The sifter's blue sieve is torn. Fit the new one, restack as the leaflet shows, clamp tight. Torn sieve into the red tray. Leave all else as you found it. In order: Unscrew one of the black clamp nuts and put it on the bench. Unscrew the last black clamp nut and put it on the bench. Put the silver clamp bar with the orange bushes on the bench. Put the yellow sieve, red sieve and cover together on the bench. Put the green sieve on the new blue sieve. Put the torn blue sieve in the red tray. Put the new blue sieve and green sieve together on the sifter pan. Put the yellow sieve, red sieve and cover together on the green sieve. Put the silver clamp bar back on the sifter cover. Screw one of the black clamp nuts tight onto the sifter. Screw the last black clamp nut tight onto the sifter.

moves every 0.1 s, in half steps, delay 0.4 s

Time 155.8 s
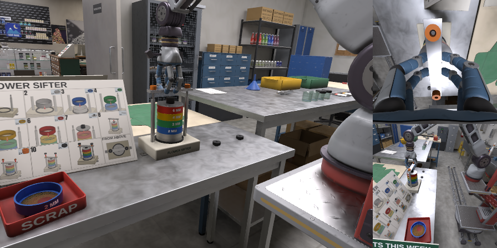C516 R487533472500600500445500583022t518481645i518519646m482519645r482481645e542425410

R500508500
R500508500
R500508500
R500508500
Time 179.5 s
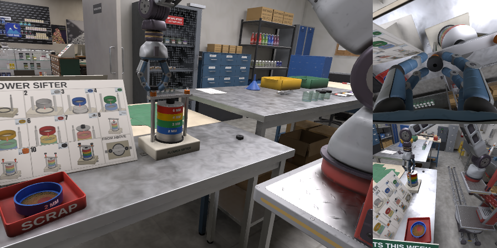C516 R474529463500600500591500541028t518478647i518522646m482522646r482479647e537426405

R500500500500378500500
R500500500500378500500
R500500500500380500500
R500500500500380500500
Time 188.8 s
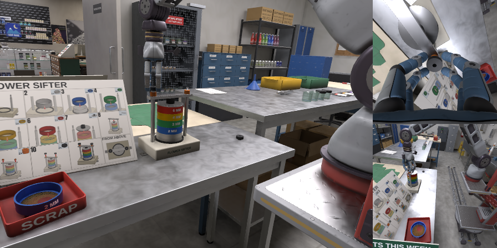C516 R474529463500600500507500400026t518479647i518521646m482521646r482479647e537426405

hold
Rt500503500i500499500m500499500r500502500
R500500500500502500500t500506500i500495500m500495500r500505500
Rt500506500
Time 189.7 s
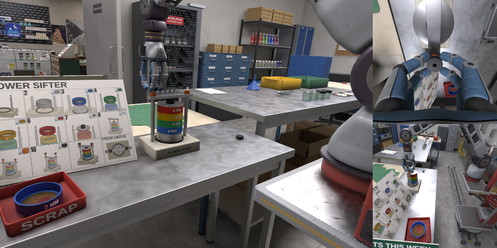C516 R474529463500600500557500418018t518484647i518517646m482517647r482483647e537426405

R500500500500622500500t500513495i500489494m500488494r500513493
R500500500500622500500t500512495i500486494m500487494r500515493
R500500500500622500500m500488495r500514494
R499498498500622500500m500488495
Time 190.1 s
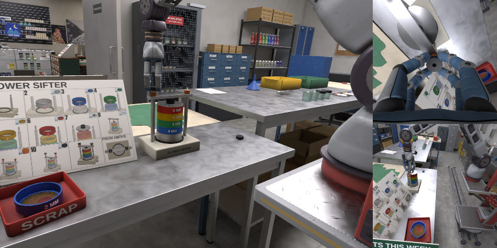C516 R474529463500600500493500400013t518485647i518514646m482513646r482486646e537426405

R499498498500622500500
R499498498500622500500
R501498498500622500500
R499498498501622502500
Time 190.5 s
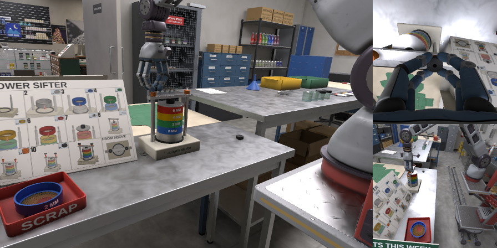C516 R474530463500600500418500443009t519488646i518513645m482512645r482488645e537426405

R499498498501622502500
R499498498500622500500
R499498498500622500500
R499498498500622500500
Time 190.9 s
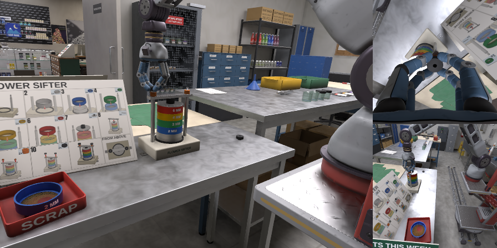C516 R474530463500600500404500529008t519489646i518513645m482512645r482488645e537426405

R499498498500622500500
R499498498500622500500
R500498500500622500500i500486494
R500498500500622500500
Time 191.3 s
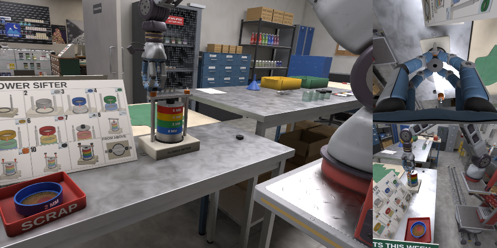C516 R474530463500600500463500593009t519489646i518513645m482512645r482488645e537426405

R500498500500622500500
R499498498500622500500
R499498498500622500500
R500498500500622500500
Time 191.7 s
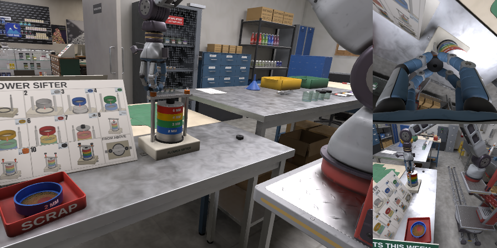C516 R474530463500600500549500587008t519489646i518513645m482512645r482488645e537426405

R500498500500622500500
R500498500500614500500
R499498498500572500500
R499498498500528500500
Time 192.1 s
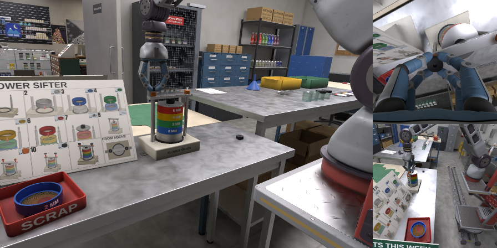C516 R474530463500600500599500516009t519489646i518513645m482512645r482488645e537426405

hold
hold
R500498500500498500500t499507498i501489496m501491497r501509497
Rt500502499i500496499m500497499r500503499
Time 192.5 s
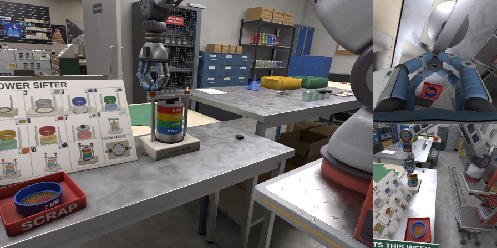C516 R474530463500600500589500454008t519489646i518513645m482512645r482488645e537426405

Rt500499500i500501500m500501500r500500499
Rr500500499
R500500500500498500500r500500499
R500500500500490500500t500499500i500500499m500501500r500499500
R500500500500450500500t500497500i500502500m500503500r500498500
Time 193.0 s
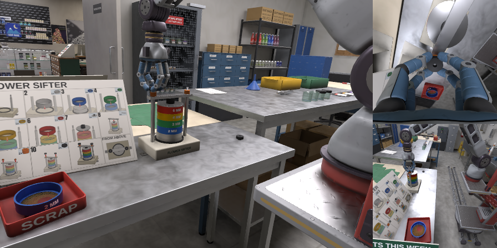C516 R474530463500600500588500452010t519488646i518514646m482512645r482487646e537426405

R500500500500406500500t499493500i500506500m500507500r500494500
R500500500500384500500t499492500i500507500m500509501r500493501
R500500500500378500500i500505500m500509501r500495501
R500500500500378500500t500498500i500501501m500503501
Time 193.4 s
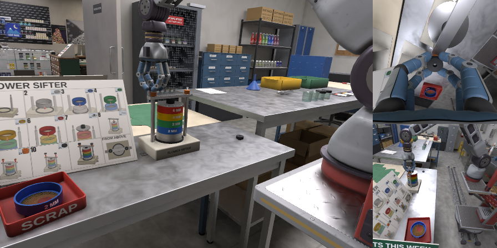C516 R474530463500600500591500459013t519487646i518516646m482513645r482486645e537426405

R500500500500378500500
R500500500500378500500
R500500500500378500500m500499500
R500500500500378500500
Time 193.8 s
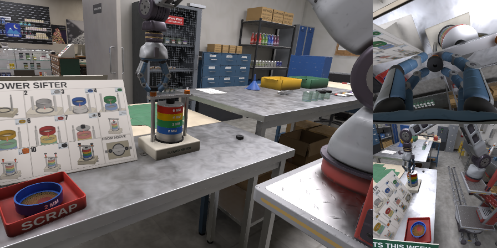C516 R474530463500600500591500541028t519478646i518522646m482522646r482479646e537426405

R500500500500378500500
R500500500500378500500
R500500500500378500500
R502500499500380500500
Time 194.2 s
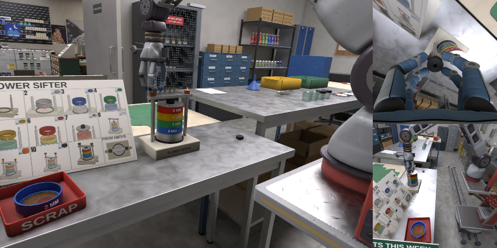C516 R474530463500600500525500597027t519479646i518521647m482522646r482479646e537426405

R502500499500380500500
R500500500500378500500
R498500501500378500500
R500500500500378500500
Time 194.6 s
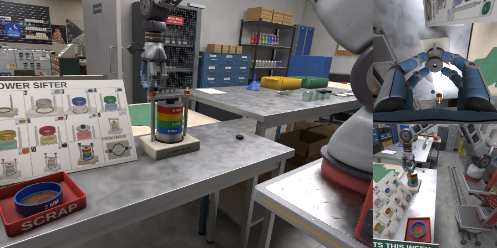C516 R474530463500600500440500580027t519479646i518521647m482521646r482479646e537426405

R500500500499378498500
R500500500499378498500
R500500500500378500500
R500500500500378500500
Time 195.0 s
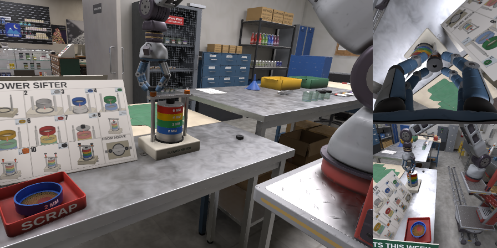C516 R474530463500600500401500515027t519479646i518521647m482521646r482479646e537426405

R500500500500378500500
R500500500500380500500
R500498500500380500500
R500500500500378500500
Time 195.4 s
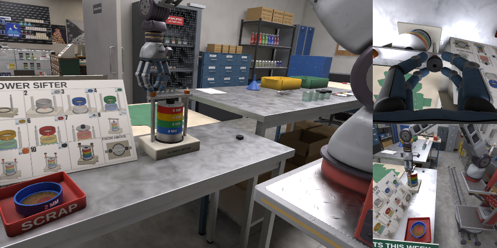C516 R474530463500600500435500424027t519479646i518521647m482521646r482479646e537426405

R500500500500386500500
R500500500500428500500
R500500500500472500500
hold
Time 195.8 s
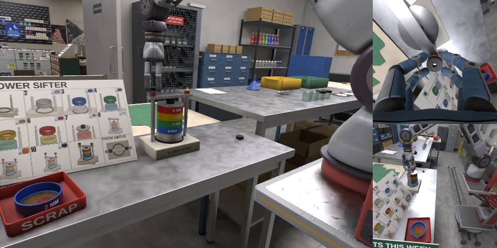C516 R474530463500600500518500402027t519479646i518521647m482521646r482479646e537426405

hold
Ri500498499m500499500r500501500
R500500500500502500500t500504500i500495499m500496500r500504500
Rt500508500i500495500
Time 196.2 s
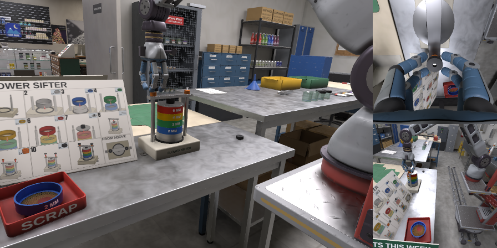C516 R474530463500600500559500419027t519479646i518521647m482521646r482479646e537426405

R500500500500510500500t500504500m500496500r500504500
R500500500500550500500t500504500i500496500m500496500r500504500
R500500500500594500500t500504500i500495500m500496500r500504500
R500500500500616500500m500496500r500504500
R499500498500622500500t500502499i500497499m500496499r500503499
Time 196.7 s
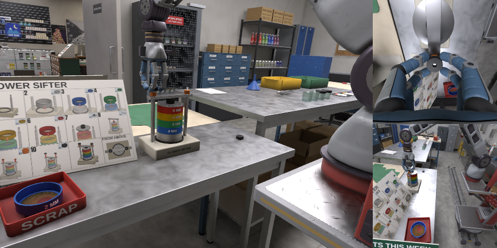C516 R474530463500600500558500418019t519482646i518518646m482519646r482482646e537426405

R499500498500622500500t500506497i500490496m500489496r500510496
R500502500500622500500t500511494i500483492m500483492r500517492
R500500500500622500500t500512495i500483492m500483492r500518492
R500500500500622500500t499512495i500483492m500483492r500518492
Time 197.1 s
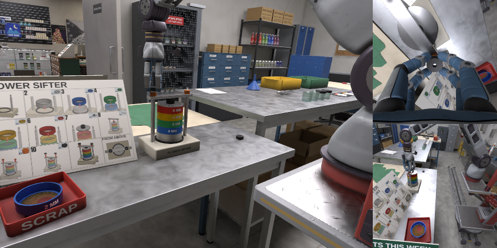C516 R474530463500600500493500400012t519486647i518513647m482515647r482486647e537426405

R500498500500622500500r500518492
R500498500500622500500t499510496i500483492
R500498500500622500500
R502498499500622500500
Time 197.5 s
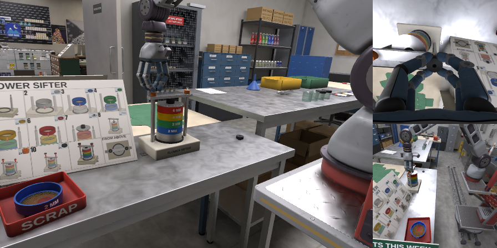C516 R474530463500600500418500443006t519489645i518511645m482512645r482488645e537426405

R501498498500622500500
R499498498500622500500
R499498498500622500500
R501498498501622502500
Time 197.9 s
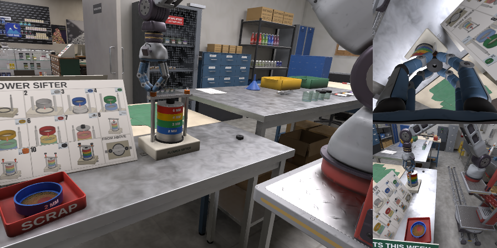C516 R474530463500600500404500529006t519489645i518511645m482512645r482488645e537426405

R501498498501622502500
R499498498500622500500
R499500498500622500500
R499498498500622500500
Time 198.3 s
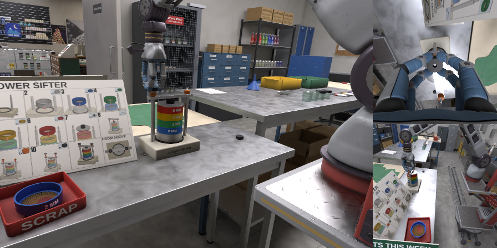C516 R474530463500600500463500593006t519489645i518511645m482512645r482488645e536426405

R499498498500622500500
R499500498500622500500
R499500498500624500500
R499498498500618500500r500515493
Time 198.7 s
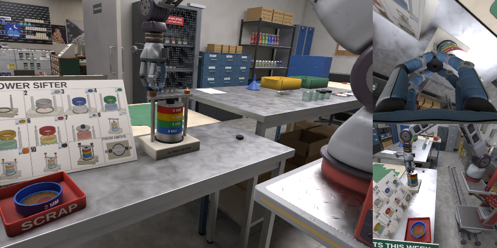C516 R474530463500600500549500587006t519489645i518511645m482512645r482489645e537426405

R500500500500468500500
R500500500500422500500
hold
hold
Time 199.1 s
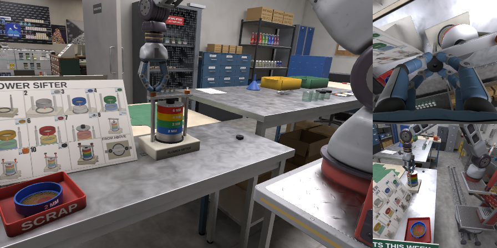C516 R474530463500600500599500517006t519488646i518510645m482512645r482490645e537426405

hold
Rt499507497i500484493m500489495r500515494
Rt499494500i500498498m500503499r500501498
Rt499475503i500520502m500524503r500479502
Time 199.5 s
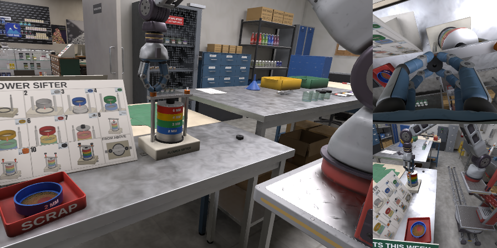C516 R474530463500600500592500540005t520491645i518512646m482508644r482488645e537426405

Rt499465502i500532501m500536502r500467501
Rt498467501i500534501m500538502r500467501
Rt499484499i500520499m500522499r500481499
Ri500508499m500508499
R500498500i500501500r500498500
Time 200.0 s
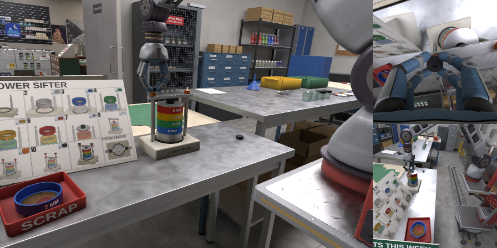C516 R474530463500600500592500540027t520477647i518520646m482519646r482480646e537426405

R500486500t500501500m500499500
R500472500
R507454502500496500500
R515444508500492500500
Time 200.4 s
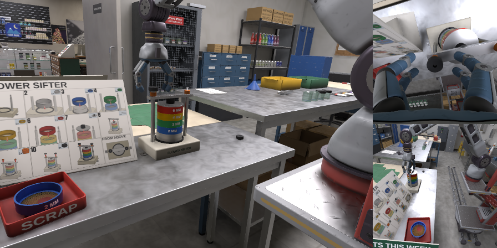C516 R474530463500600500592500540076t519454646i518546647m482547646r482455646e537426405

R535452519500484500500
R556474529500474500500
R583492540500464500500
R598502549500456500500
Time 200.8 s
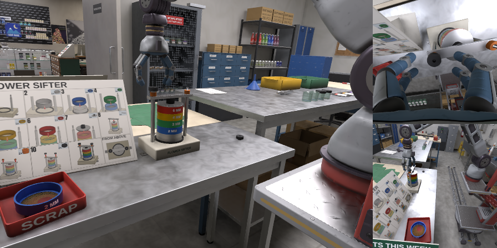C516 R475523464500600500591500542075t519455646i518546647m482546646r482454647e538424404

R604516555499450498500
R606528555499448498500
R601542552500446500500
R598550551500446500500
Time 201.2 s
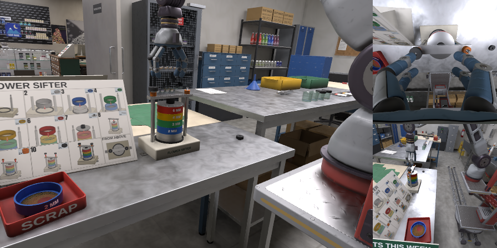C516 R489518470499600500580500561075t519455646i518546647m482546646r482454647e546419404

R593560548499448498500
R591568546499450498500
R586570546502450499500
R586572546502450499500
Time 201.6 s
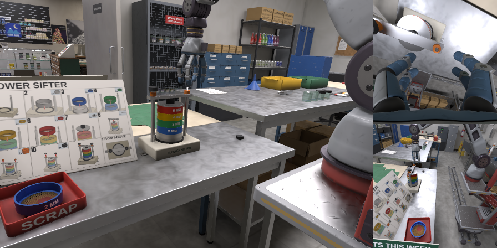C516 R511525482499600500551500586075t519455646i518546647m482546646r482454647e555418410

R586572544502448499500
R586576544500448500500
R586574544500450500500
R586574546500450500500
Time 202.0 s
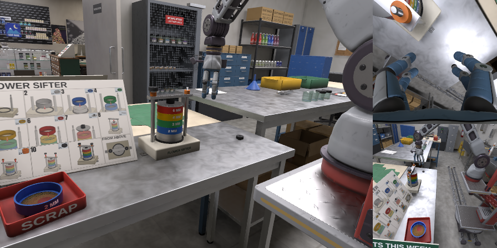C516 R528537490500600500520501598075t519455646i518546647m482546646r482454647e561422419

R586572546502450499500
R584572544502450499500
R573570537502458499500
R558566529502466499500
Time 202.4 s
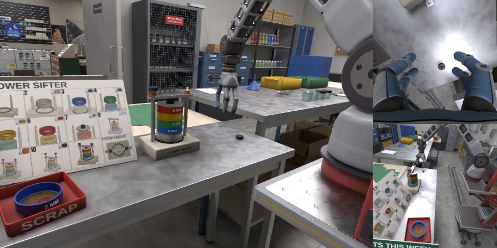C516 R548555501500600499478500598075t519455646i518546647m482546646r482454647e568430430

R534552517500480500500
R515534508500492500500
R503518503
hold
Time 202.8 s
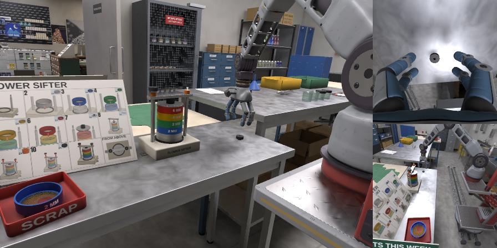C516 R565570509500600500447500585075t519455646i518546647m482546646r482454647e576441441

hold
hold
R500500500
hold
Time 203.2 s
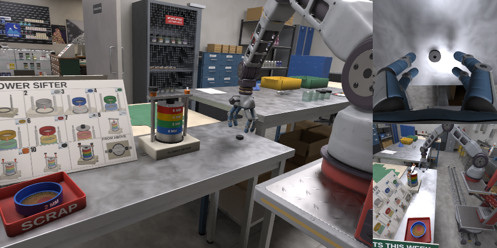C516 R568577511499600500442500581075t519455646i518546647m482546646r482454647e578447445

R500500500500498500500
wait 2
R500514500t500502500i500499499m500498500r500502500
R500528500t500505500i500495500m500494501r500505500
R500542500t500509500i500492500m500491500r500509500
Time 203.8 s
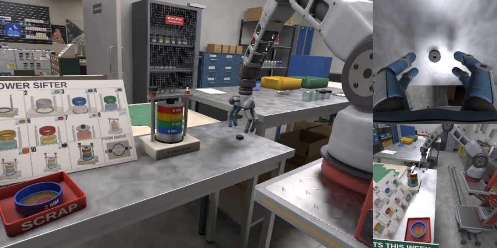C516 R568577511500600500441500581075t519455646i518546647m482546646r482454647e578447445

R500546500t500510500i500490500m500489500r500511500
R500542500t500511500i500489500m500488500r500512500
R500526500t500511500i500488500m500488500r500512500
R500512500t500511500i500488500m500488500r500512500
